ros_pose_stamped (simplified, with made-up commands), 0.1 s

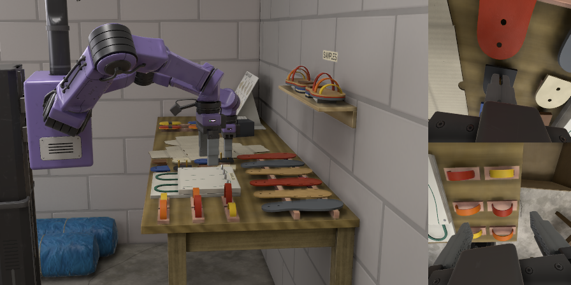R 435 -257 172, 0 0 -100, 0 -100 0, 94. L 639 291 37, 0 0 -100, -15 -99 0, 4. Base. Camera 120 -1629 520, 23 95 -21, 97 -24 0
right_pose: {position: {x: 0.4353, y: -0.2570, z: 0.1719}, orientation: {x: -1.000, y: 0.000, z: -0.001, w: 0.002}}
right_gripper: {position: 0.0940}
left_pose: {position: {x: 0.6386, y: 0.2912, z: 0.0373}, orientation: {x: -0.997, y: 0.076, z: 0.000, w: 0.001}}
left_gripper: {position: 0.0036}
base: {forward: 0.0000, left: 0.0000, turn_left: 0.000}

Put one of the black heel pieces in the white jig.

right_pose: {position: {x: 0.4355, y: -0.2570, z: 0.1718}, orientation: {x: -1.000, y: 0.000, z: 0.000, w: 0.002}}
left_pose: {position: {x: 0.6370, y: 0.2885, z: 0.0481}, orientation: {x: -0.997, y: 0.076, z: 0.000, w: 0.001}}
left_gripper: {position: 0.0000}
